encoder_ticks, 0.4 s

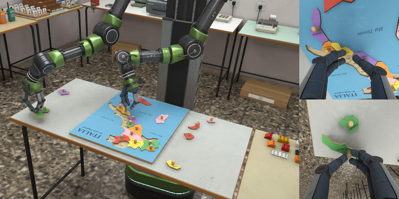R joints 28 27 57 -30 -58 -115, 596 -527 59, 11 7 -99, -18 98 5, 3, tips 0 -11 146, 12 12 147, -12 6 146. L joints -56 18 71 -33 -107 -64, 387 -131 63, -2 -3 -100, 42 91 -4, 15, tips 0 17 146, 12 -16 146, -12 -16 147. Torso joints 698. Base. Camera 1589 337 828, -83 -25 -49, -33 94 6
2363,2353,2693,1708,1389,739,3,0,-11,146,12,12,147,-12,6,146,1416,2252,2856,1667,828,1318,15,0,17,146,12,-16,146,-12,-16,147,698,0,0,2048

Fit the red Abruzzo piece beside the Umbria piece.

2301,2202,2964,1702,1224,767,0,0,-9,145,12,8,145,-12,7,146,1508,2139,3020,1629,834,1204,16,0,16,145,12,-16,147,-12,-15,147,698,0,0,2048
